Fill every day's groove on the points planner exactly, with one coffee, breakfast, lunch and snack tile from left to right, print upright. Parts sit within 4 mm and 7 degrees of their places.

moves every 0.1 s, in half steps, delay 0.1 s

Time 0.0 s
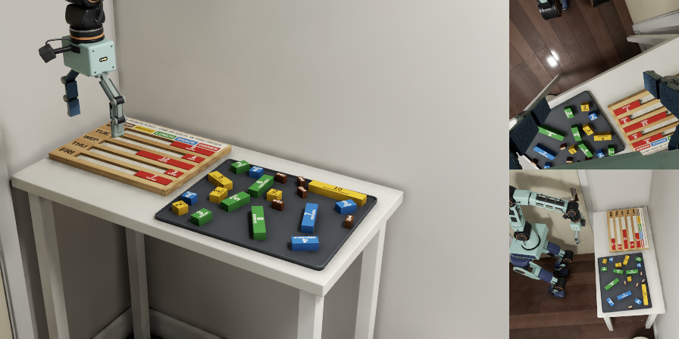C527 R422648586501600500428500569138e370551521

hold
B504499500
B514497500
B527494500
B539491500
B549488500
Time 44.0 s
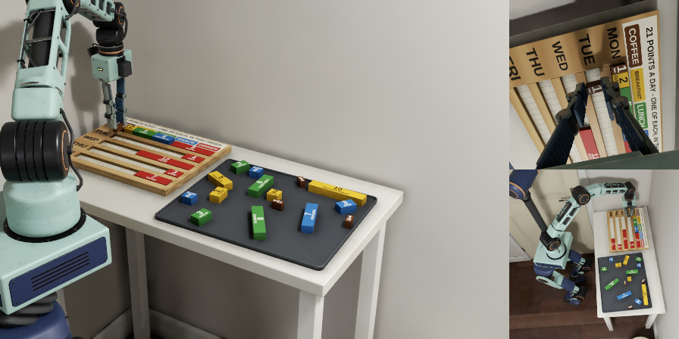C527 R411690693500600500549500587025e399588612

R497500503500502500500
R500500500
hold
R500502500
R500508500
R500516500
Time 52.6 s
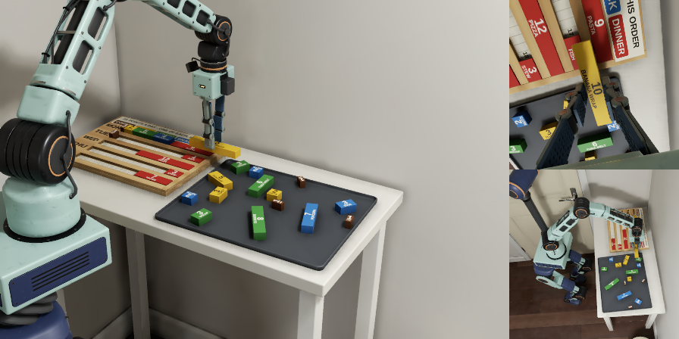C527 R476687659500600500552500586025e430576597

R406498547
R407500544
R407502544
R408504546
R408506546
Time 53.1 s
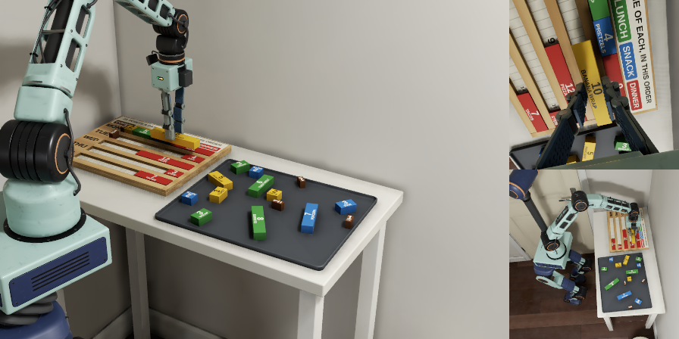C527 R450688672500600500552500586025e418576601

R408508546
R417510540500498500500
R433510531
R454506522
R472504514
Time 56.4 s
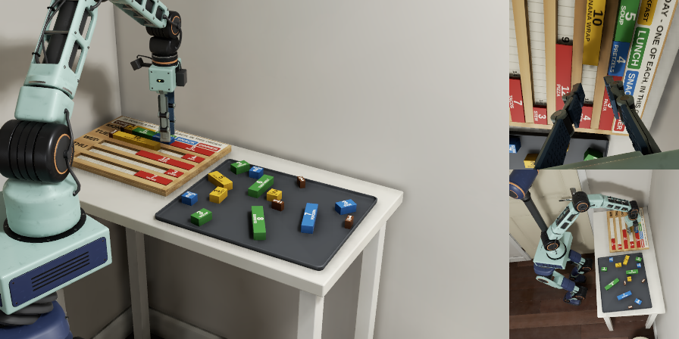C527 R450690673500600501512499599035e420577601

R587500459500458500500
R589504458500456500500
R588506461500458500500
R588510461500458500500
R586514461500458500500
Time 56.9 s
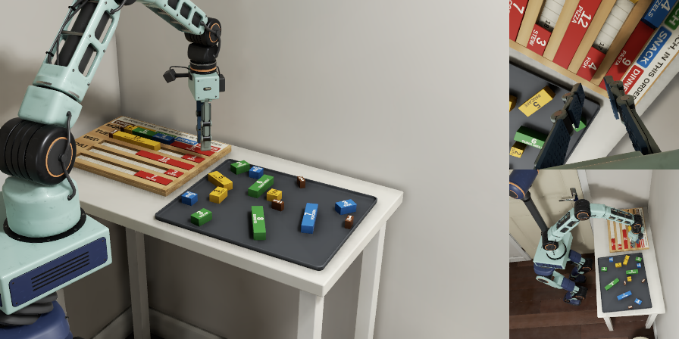C527 R474690661500600501472499596035e434577596

R576514465500462500500
R561514471500470498500
R541512481500480498500
R526508488500488500500
R511504496500494500500
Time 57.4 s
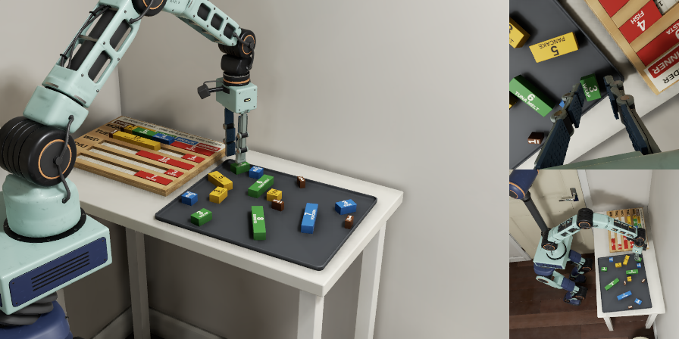C527 R493694652500600500443500582035e446580592

hold
R498500500
hold
R500502500
R500514500
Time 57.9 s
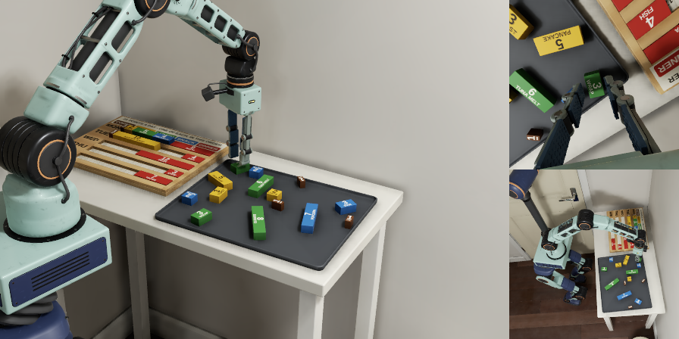C527 R494694651500600500441500581035e447581592

R500526500
R500522500500502500500
R500512500500502500479
hold
R500502500
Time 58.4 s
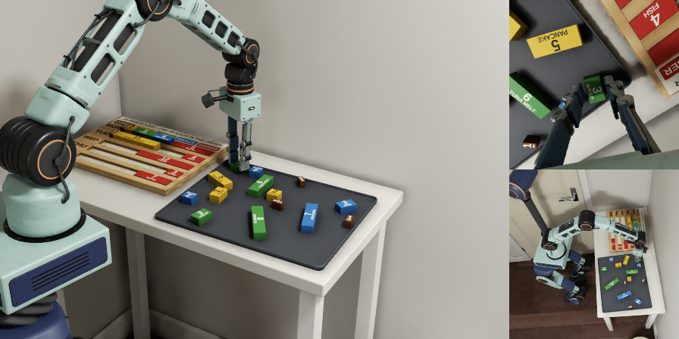C527 R494699651500600500442500581032e448583593

hold
hold
hold
R500496500
R500480500
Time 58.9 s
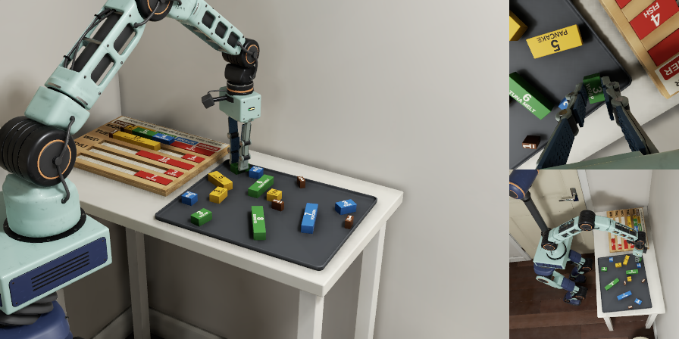C527 R494699651500600500442500581025e448583593

R498462500
R489456504500508500500
R476464511500518500500
R451474521500534500500
R427480530500548500500
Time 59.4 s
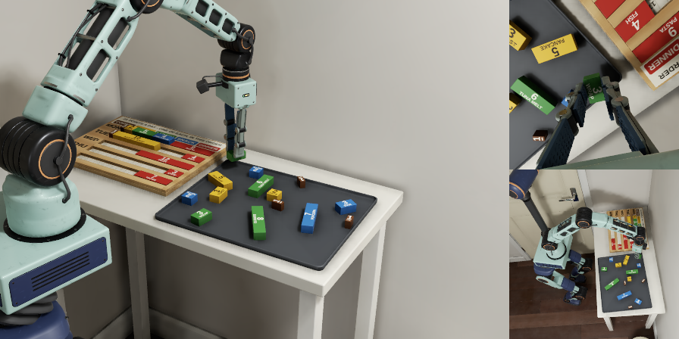C527 R490690653500600500450500587025e444579592

R414486537498556498500
R414494537498556500500
R412498537498558500500
R413500535500560500500
R412504537500560500500
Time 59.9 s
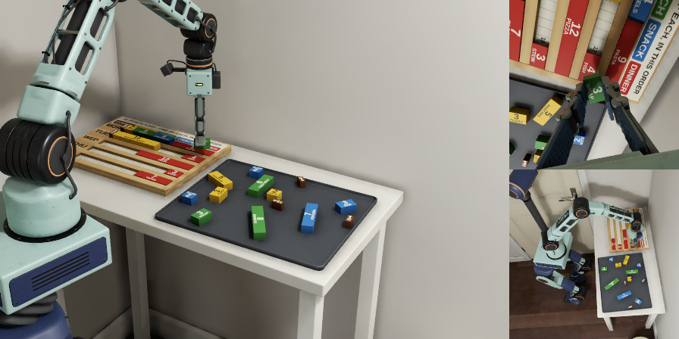C527 R467687663500600500501500600025e430575596

R415508534500558500500
R425510532500552500500
R440512525500542500500
R457510517500528502500
R473506510500518502500
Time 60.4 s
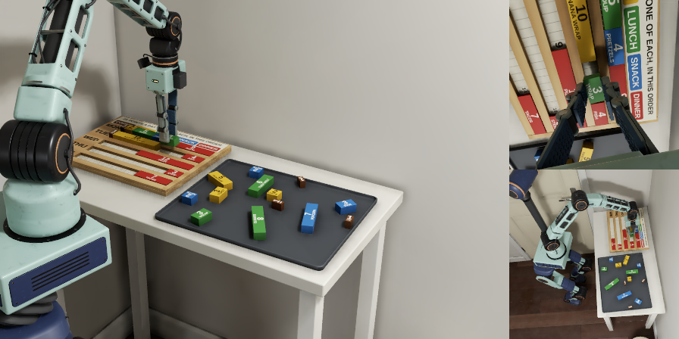C527 R447690672500600500546500589025e417577602

R489502504
hold
R500500500500500500500
hold
R500502500
R500508500
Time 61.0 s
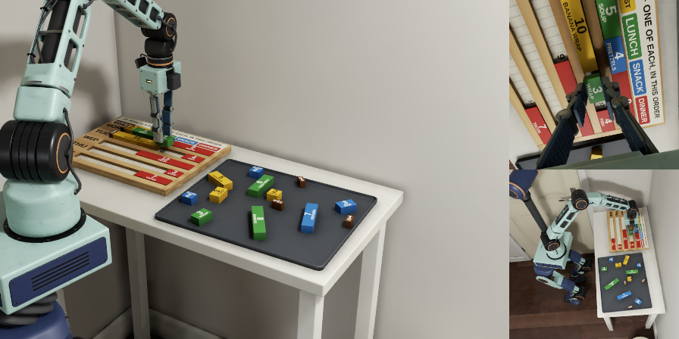C527 R445690673500600500551500586025e415577603

R500516500
R500520500
R498522500
R498520500
R498516500
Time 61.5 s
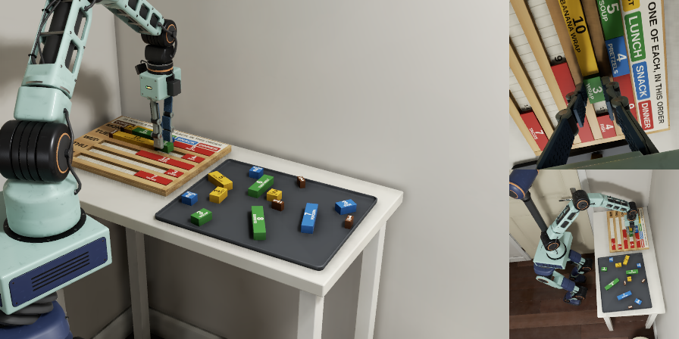C527 R445695673500600500551500586025e415579604

R498510500
R498506500500500500510
hold
hold
hold
hold
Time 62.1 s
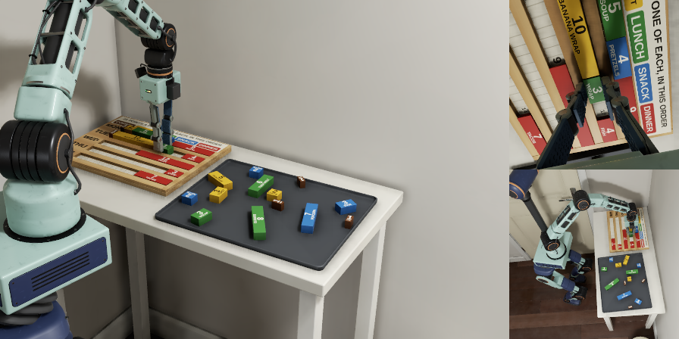C527 R445697673500600500551500586025e415580605

hold
R500496502
R500482502
R504468499
R512470491500496500500
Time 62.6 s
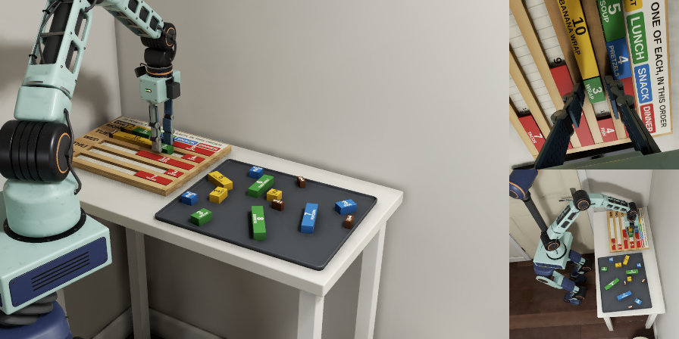C527 R444696673500600500551500586035e415580605

R527480482500494500500
R553488468500488500500
R574490455500482500500
R587494447500478500500
R591496446500478500500
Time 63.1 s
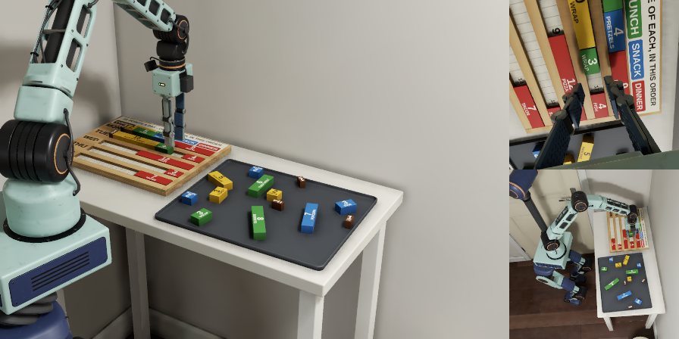C527 R455690666500600500543500590035e420575600

R590498444500478500500
R591500446500478500500
R591500446500478500500
R591500446500478500500
R590500444500478498500
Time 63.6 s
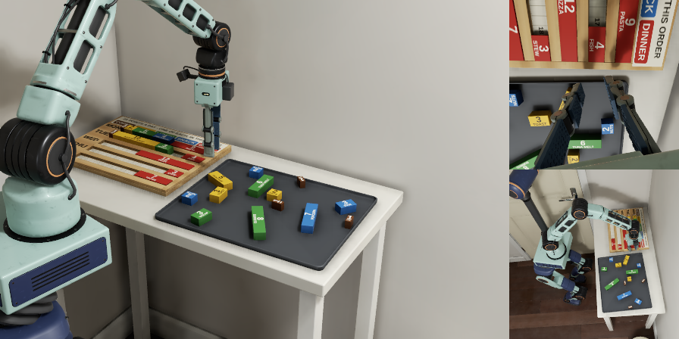C527 R480690651500600500523500597035e433574593

R591500446500478498500
R591500446500478500500
R590500444500478500500
R592500443500478500500
R591500446500478500500
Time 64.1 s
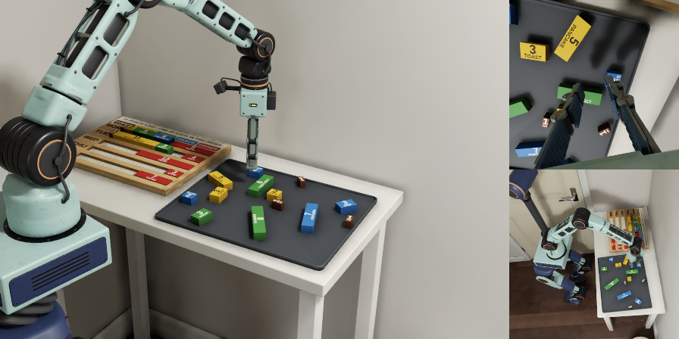C527 R505690635500600500502500600035e447576586

R591502446500478498500
R589500446502478498500
R588502444502478500500
R592506443500480500500
R591510446500480498500
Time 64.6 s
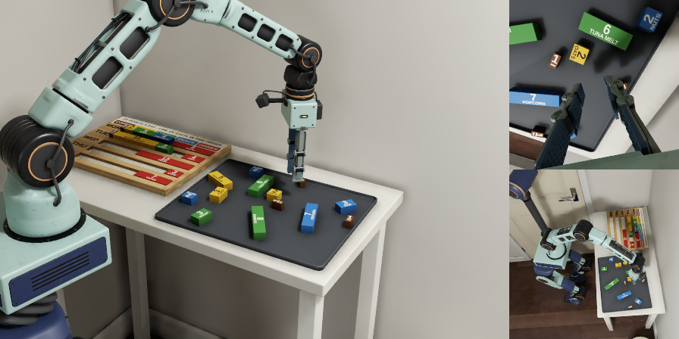C527 R530690619500600500480500598035e461582579

R589514446500478498500
R580514452502480498500
R565514461502484500500
R544510474500490500500
R525508484500494498500
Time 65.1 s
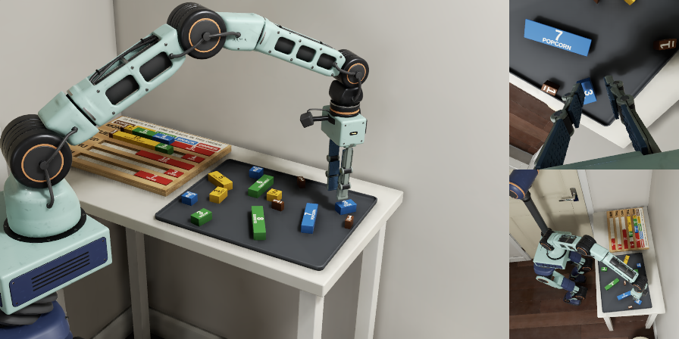C527 R552693606499600501463499593035e476595573

R511504494
hold
hold
hold
hold
hold
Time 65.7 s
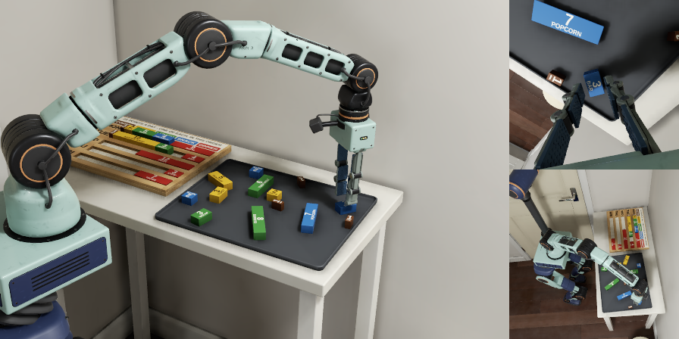C527 R555694603500600500460500592035e477598572

R502516500
R502528500
R500526500
R500514500500502500500
hold
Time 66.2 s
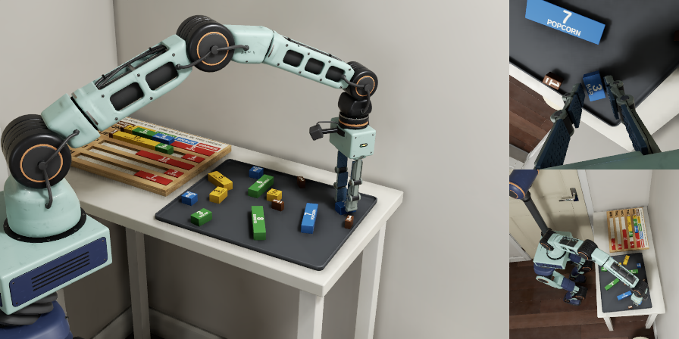C527 R555699603500600500460500592035e478600572

hold
R500500500500500500479
hold
hold
hold
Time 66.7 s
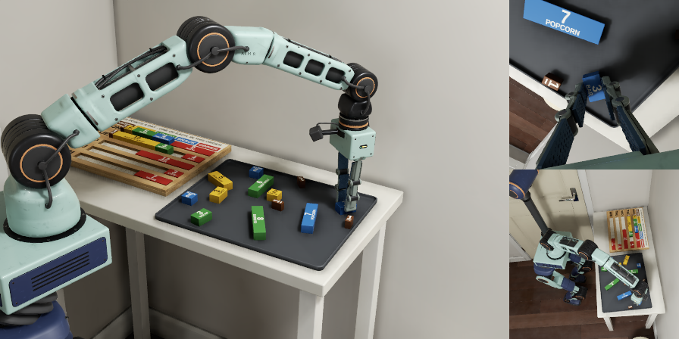C527 R555699603500600500461500592026e479600572

hold
hold
R500496500
R500478500
R498460500
R487458507500502500500
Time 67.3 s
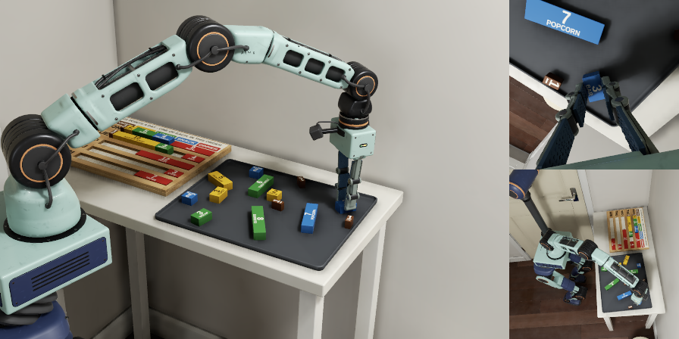C527 R556697604500600500461500592025e478599572

R473466516500506500500
R448474534498514500500
R425480549498520500500
R412486556498524500500
R409490554500524502500
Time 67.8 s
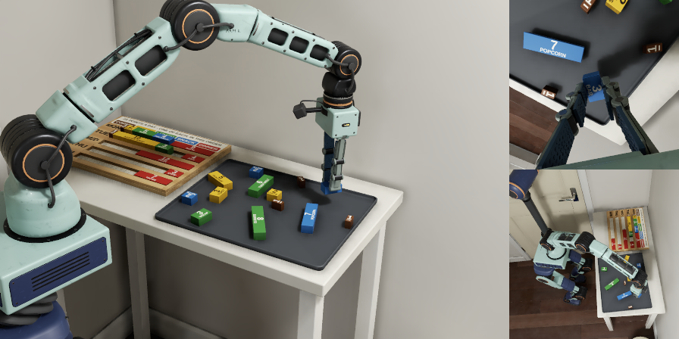C527 R545689610501600500470500595025e470589575

R407496555500524502500
R408500557500524502500
R408500557498524500500
R411500554498524500500
R410500556500524502500
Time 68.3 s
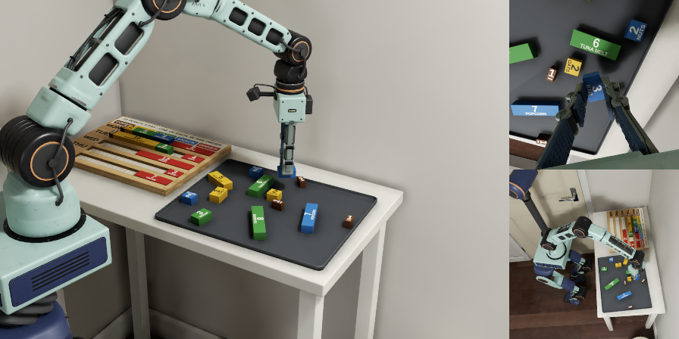C527 R520687626501600500493500600025e454578582

R410500556500524502500
R411500554500524500500
R409498554500524500500
R410500556500524502500
R410500556500524502500
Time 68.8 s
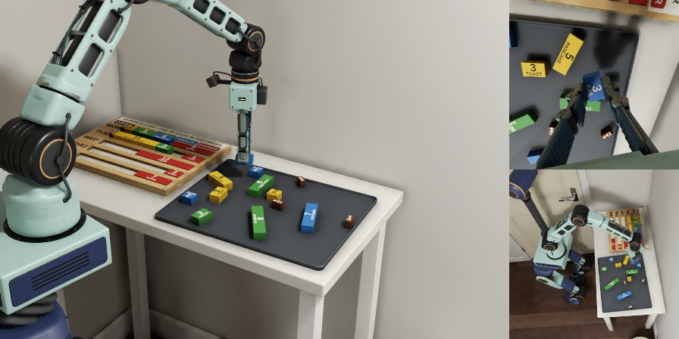C527 R495687641501600500516500599025e440574589

R409502554500524500500
R410502556500524500500
R410506556500524502500
R413510553500522502500
R422510547500520500500
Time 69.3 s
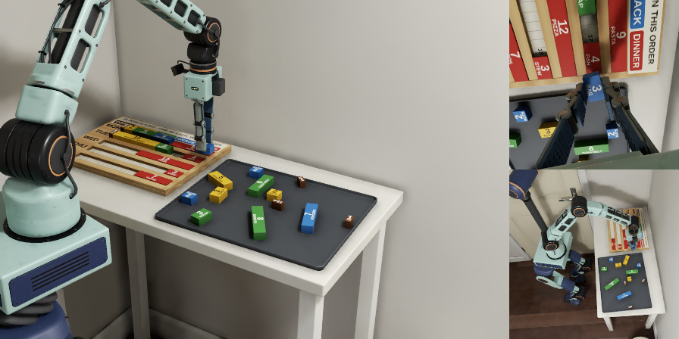C527 R470688657500600500539500592025e427573595

R435508539500518500500
R456508526500512500500
R473504516500506502500
R490502508
hold
